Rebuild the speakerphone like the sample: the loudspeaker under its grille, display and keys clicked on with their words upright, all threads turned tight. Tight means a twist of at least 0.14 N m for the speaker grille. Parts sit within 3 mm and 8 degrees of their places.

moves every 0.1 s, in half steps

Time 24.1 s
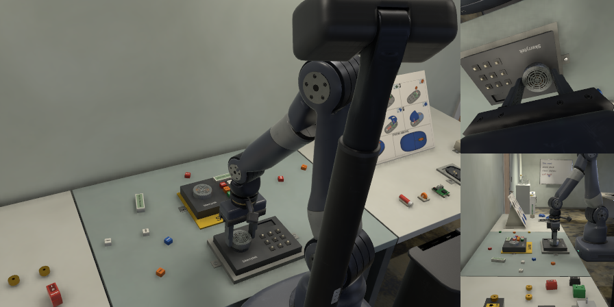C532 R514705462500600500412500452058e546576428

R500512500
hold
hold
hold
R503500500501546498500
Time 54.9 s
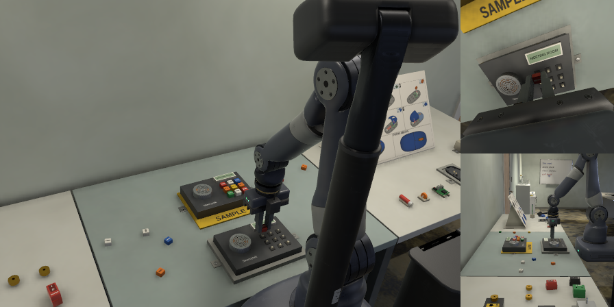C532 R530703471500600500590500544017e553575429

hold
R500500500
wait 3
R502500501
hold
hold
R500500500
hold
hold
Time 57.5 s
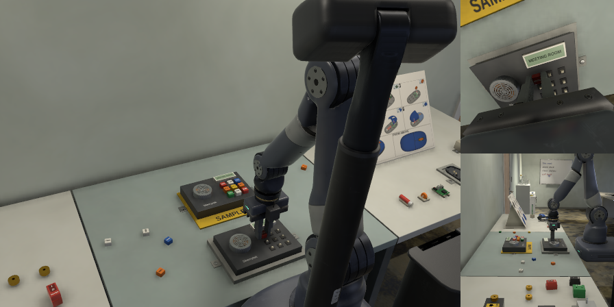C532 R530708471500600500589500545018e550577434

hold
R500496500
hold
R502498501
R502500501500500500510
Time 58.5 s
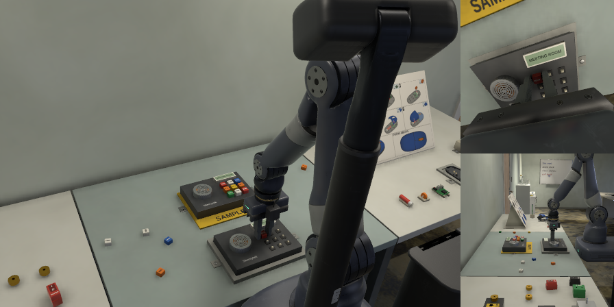C532 R530708471500600500589500545024e550576433

R497472500500498500511
R468468498500486500500
R433474498500472500500
R403484498500464500500
R386494497499460502500
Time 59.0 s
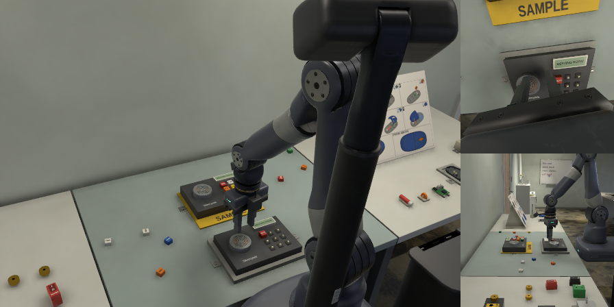C532 R513701471501600500578499563035e548576430

R376500497499456502500
R373502497499456502500
R376500497499456502500
R374500495499456502500
R374500495499456502500
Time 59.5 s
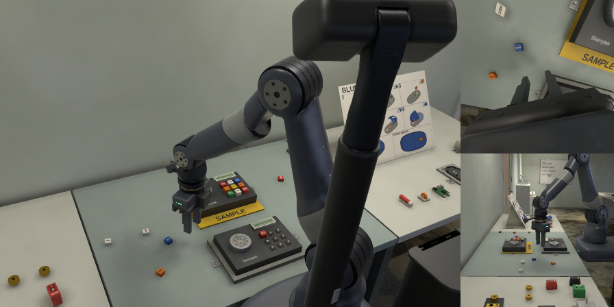C532 R478702470501600500545500589035e529582435

R377500498500456503500
R374500498500456503500
R374500495500456500500
R374500495500456500500
R376502497500456503500
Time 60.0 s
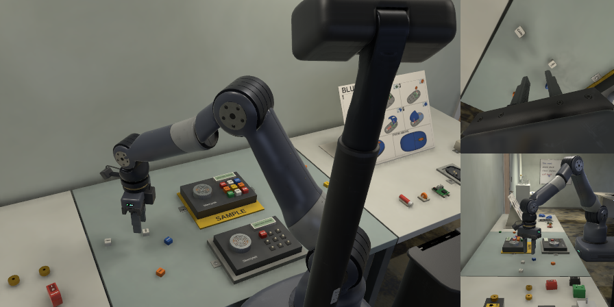C532 R444702469501600500505500600035e509595438

R387514498500460503500
R400528498499462502500
R436536498499470502500
R473534499500482503500
R496520499500492503500
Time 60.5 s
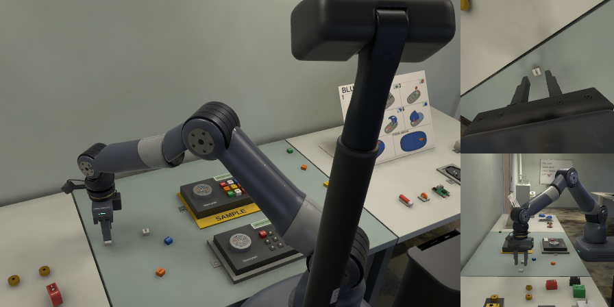C532 R425710468500600500478500598035e494610439

hold
hold
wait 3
R504496501
hold
hold
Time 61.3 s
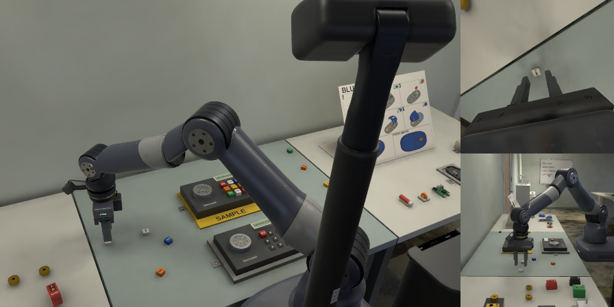C532 R425710468500600500478500598035e494610440

hold
R500512497500496500500
R498526496500492500500
R500532497
R503528500500498500466
R503518500
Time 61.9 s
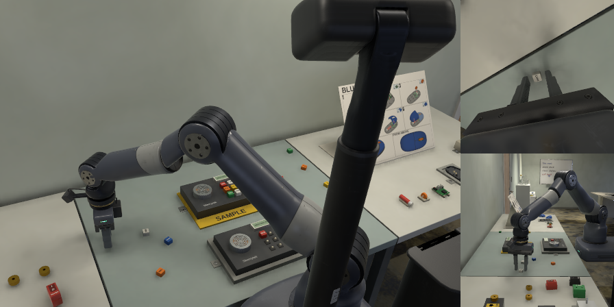C532 R425715468500600500474500597035e492613440

hold
hold
hold
hold
R503494500
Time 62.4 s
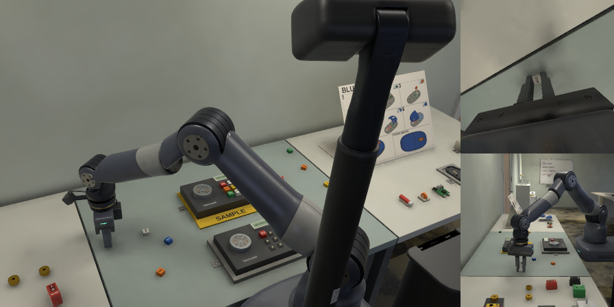C532 R425717468500600500474500597017e492614440

R503480500
R510462500
R537438501500496500500
R569428503500494500500
R603440504500494500500
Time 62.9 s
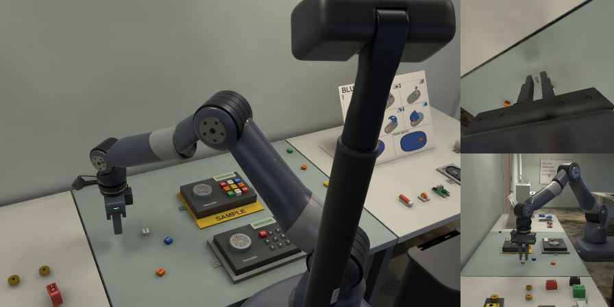C532 R432705468500600500472500596017e500603439

R623468505500494500500
R632486507500494500500
R632496507498494499500
R632500507500494497500
R632500507501494498500
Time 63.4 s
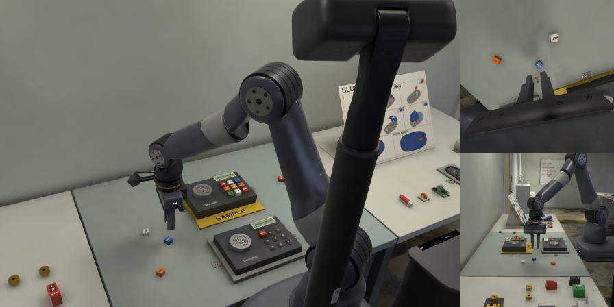C532 R470701470500600500466500594017e521586437

R632498507500494500500
R633498508500494500500
R633500508501492498500
R633500508501492498500
R632498507498494499500
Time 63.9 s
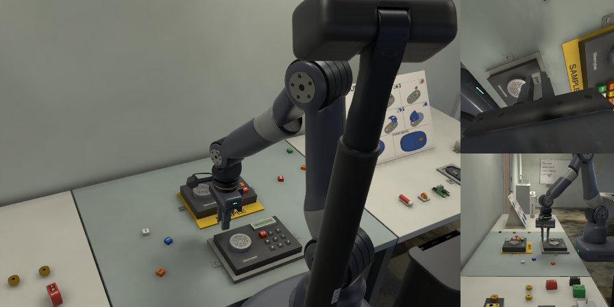C532 R506701472499600500460500592017e541578433

R632498507498494499500
R623500508501494498500
R613504507501494498500
R583512504
R545518504500498497500
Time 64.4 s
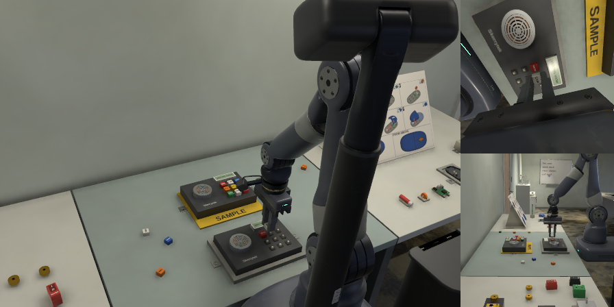C532 R534703473499600500456500590017e554575428

R518514504
hold
R502500501
hold
hold
R502506501502498501500
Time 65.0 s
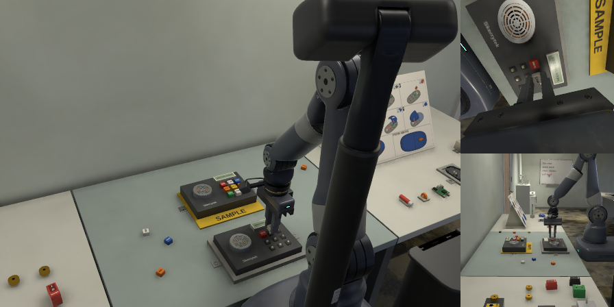C532 R535704474500600500455500590017e554575430

R502512504
R500516503
R502516501
R501516498
R501516498
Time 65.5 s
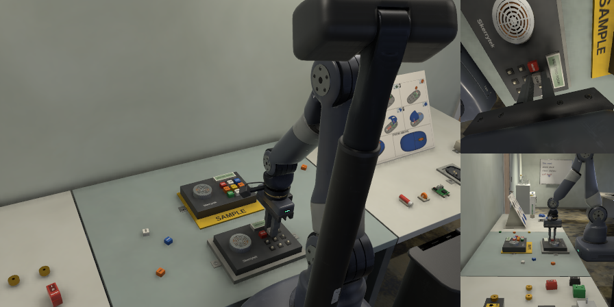C532 R535708474500600500455500589017e552576434

R503518500
R503522500
hold
hold
R503508500
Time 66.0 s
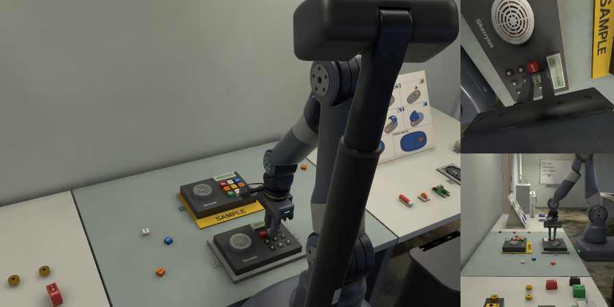C532 R535708474500600501455499589018e552576435

R503496500
R503494500
hold
hold
R503494500500500500510
R503494500500500500506
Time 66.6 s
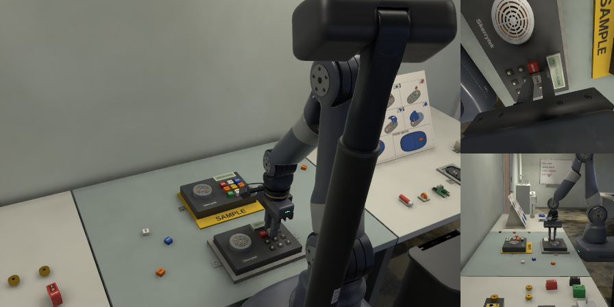C532 R535708474500600501455499589018e552576434

hold
hold
R500492500
R500480500
R483472499500496500511
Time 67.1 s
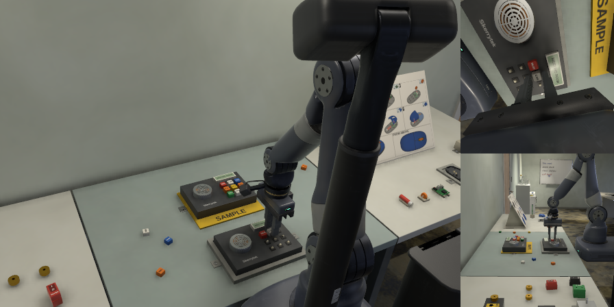C532 R536705474500600501455499589023e554575431

R451472497498490499500
R418478497500486500500
R397490496500484500500
R387498495499482502500
R381500496499482502500
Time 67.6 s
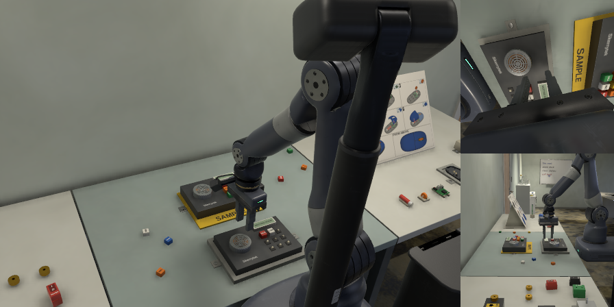C532 R513701473500600500444500583034e546576431

R384500496499482502500
R382500494499482502500
R385502494499482502500
R384504496502482501500
R391512496502484501500
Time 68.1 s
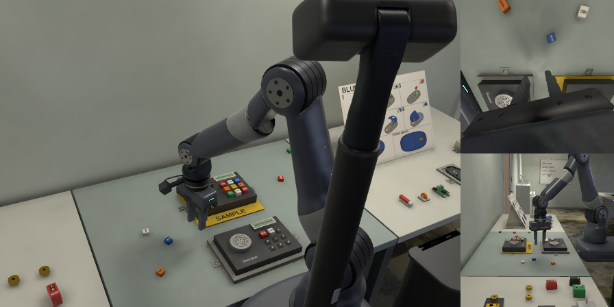C532 R481701472501600500430500572034e529583436

R407528496499484502500
R431538497499486502500
R467536500499492502500
R490524500500496503500
R500510500
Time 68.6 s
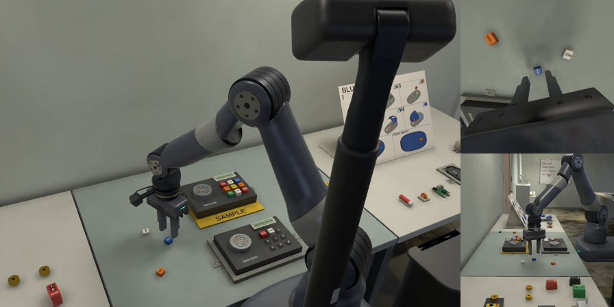C532 R465709471500600500424500564034e516590440

hold
R503498500500500500500
hold
hold
R502512501500502500500
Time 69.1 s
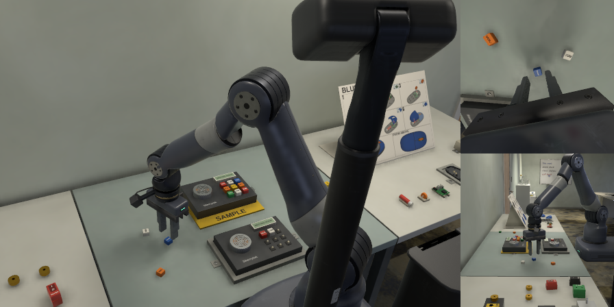C532 R465710471500600500423500564034e516590440

R502526501
R500532500
R500530500500502500466
R502518501
R503506500
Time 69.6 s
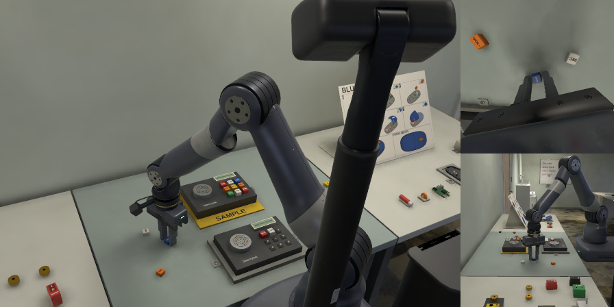C532 R465717471500600500424500566021e512594442

hold
hold
hold
R503496500
R503482500
R507464501500502500500
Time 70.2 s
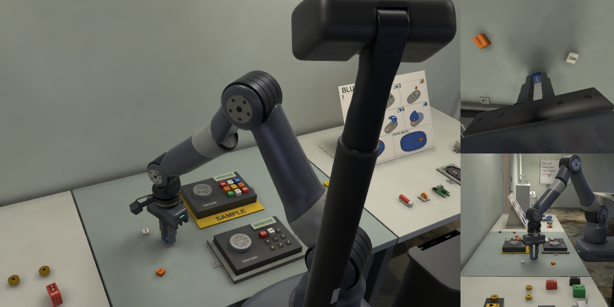C532 R465714471500600500425500566017e513593442

R532442502500508500500
R560430504500512500500
R591440507500516500500
R612466509500516500500
R623484508500516500500
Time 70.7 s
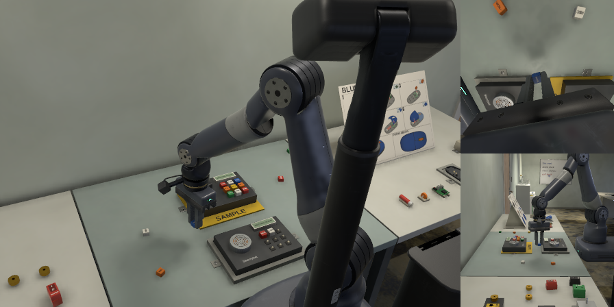C532 R487701473499600500433500575017e530582436

R625494509500516500500
R625500509498516499500
R627500510500516497500
R624500510501516498500
R622500509501516498500
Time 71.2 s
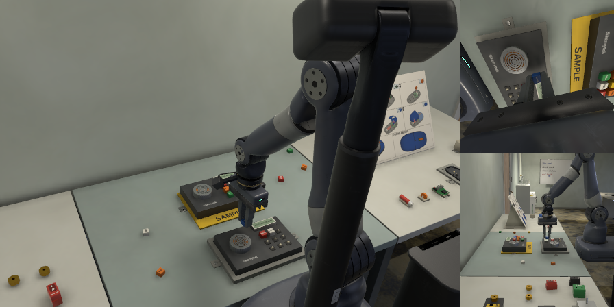C532 R517701475499600500444500583017e548576432

R618502508501516498500
R608504508501514498500
R573512507500510497500
R539518505500506497500
R516514502
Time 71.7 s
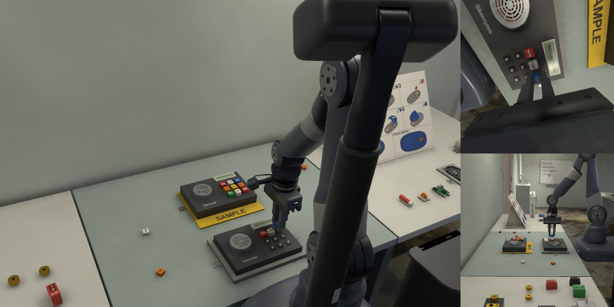C532 R541704477500600500454500589017e556575431

hold
hold
R502500501
hold
R500506500
R501512498
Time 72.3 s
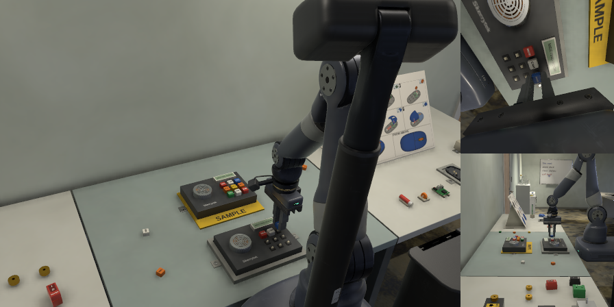C532 R541704477500600500454500589017e555575432

R501516498
R502516501
R500516500
R500518500
R501520498
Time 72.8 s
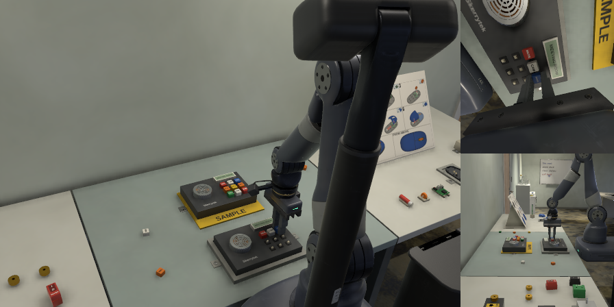C532 R541708477500600500454500589017e554576436

R502522501
R502524501
hold
hold
R500508500
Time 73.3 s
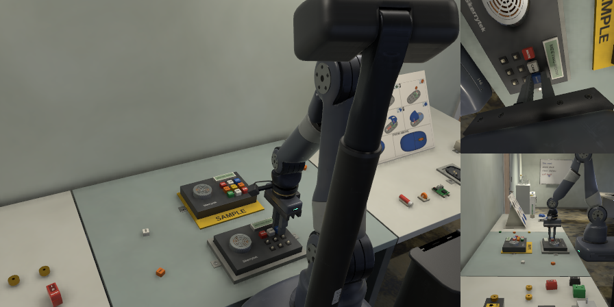C532 R541708477500600500454500589018e554577436

R500496500
R501494498
hold
hold
R502498501
R502500501499500502510
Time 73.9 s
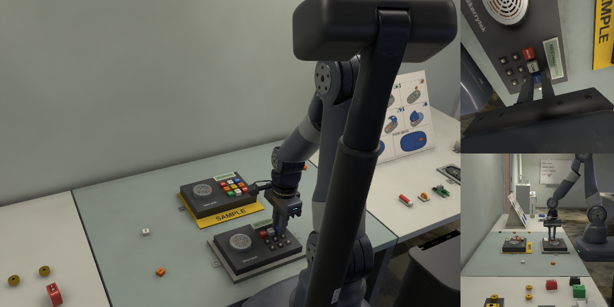C532 R541708477500600500454500589017e554577435

R502500501500500500506
hold
R501498498500500500500
R501496498
R501486498
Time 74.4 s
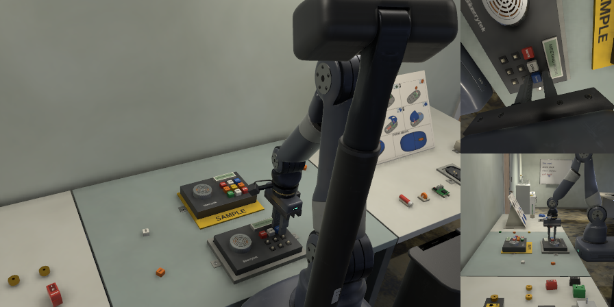C532 R541708477500600500454500589023e554576435

R501474506500502500511
R504470536500506500500
R510474569500510500500
R513486597500514500500
R515496614500516500500
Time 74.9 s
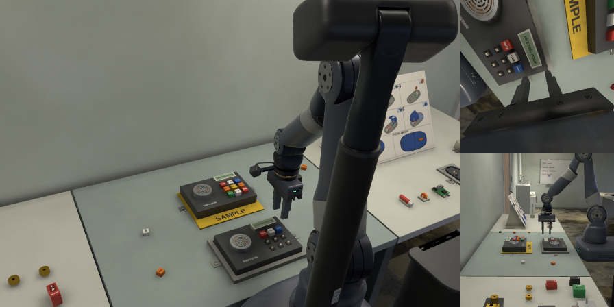C532 R543701491500600500461500592034e556577438

R517500618500516500500
R516500619500516500500
R516500619500516500500
R514500618503516500500
R517500618503516500500
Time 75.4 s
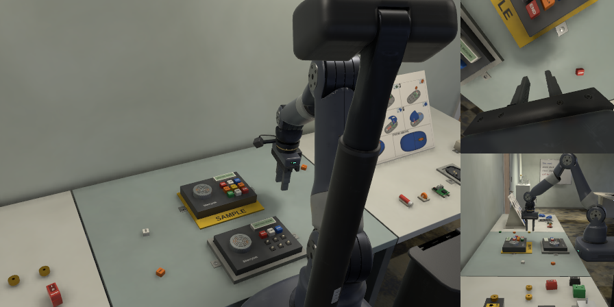C532 R548701523500600500476500597034e556587460

R515504614500516500500
R516518606500514500500
R511530590503512500500
R507534556503510500500
R503532522503506500500
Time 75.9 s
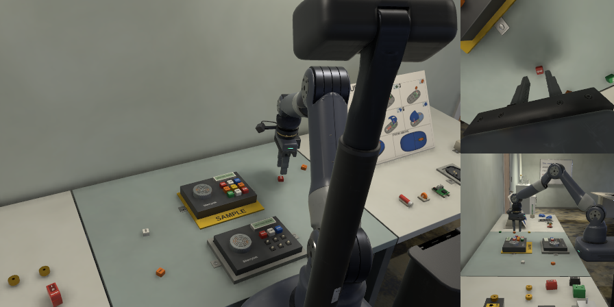C532 R551707549500600499488501599034e557602478

R502518504
hold
R500498497500502500500
hold
hold
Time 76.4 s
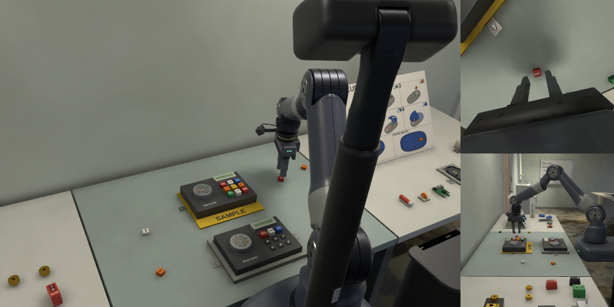C532 R551710549500600500490500599034e557603479

hold
hold
hold
R500500497
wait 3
R501512498500502500500
R504526498500506500500
R504532498
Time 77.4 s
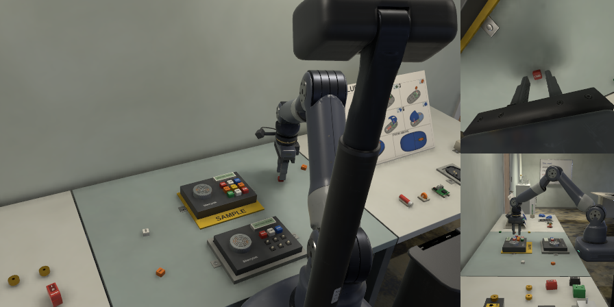C532 R551714549500600500492500600034e556605480

R501528498502502501466
R500518497
R501506498
hold
hold
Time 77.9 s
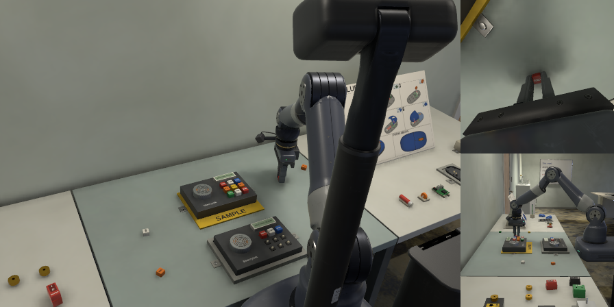C532 R551717549500600500493500600018e557606482

hold
R501496498
R500484497500504500500
R499468494500508500500
R498446476500520500500
R498430450500532500500
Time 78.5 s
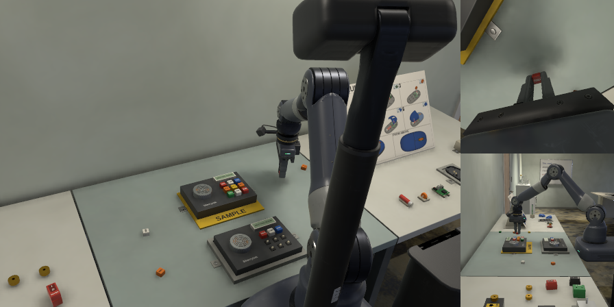C532 R551709546500600500504500600017e557602478

R497438419498538499500
R496462395498540499500
R496480382498544499500
R495492379500544500500
R494498381500542500500
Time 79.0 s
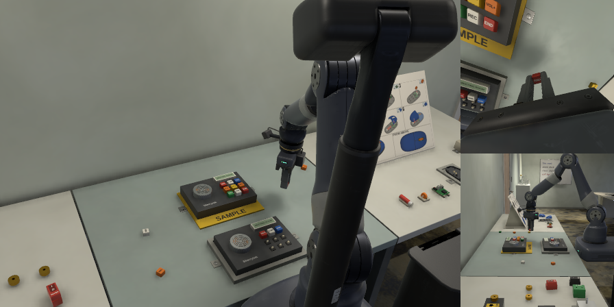C532 R550701517500600501542499591017e557585457

R494500378498542499500
R494500381497542500500
R495500379499544502500
R496498382500544500500
R494498381498542499500
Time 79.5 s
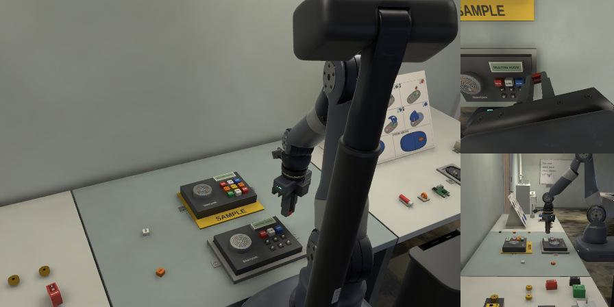C532 R548701484500600501575499566017e557576435

R495502389498540499500
R495504405499536502500
R498512435499526502500
R500518467500516500500
R500512490
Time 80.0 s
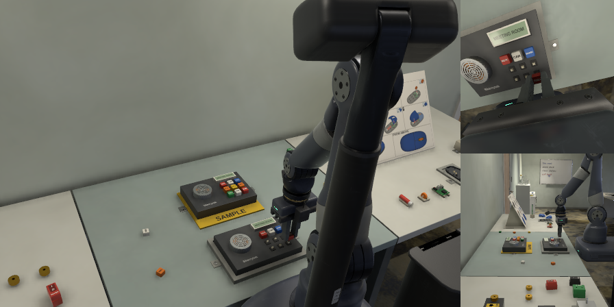C532 R547704466500600501589500546017e559574422

R500504497
hold
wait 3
R500500503
hold
hold
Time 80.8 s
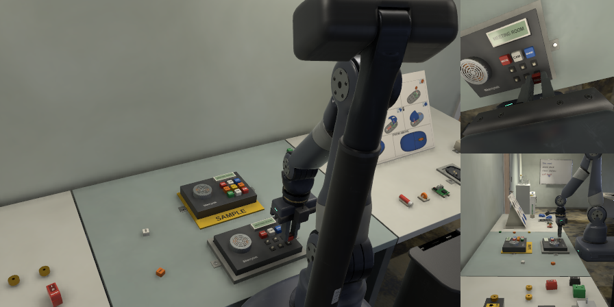C532 R547704466500600500589500546017e559574422

R502500501
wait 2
R500506500
R500514500
R500516500
R500516500
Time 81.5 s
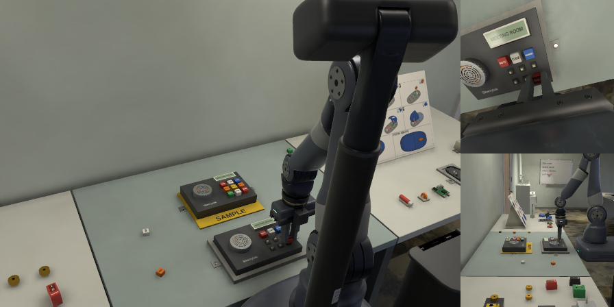C532 R547707466500600500589500546017e558574426

R500516500
R502518501
R502520501
R502524501
hold
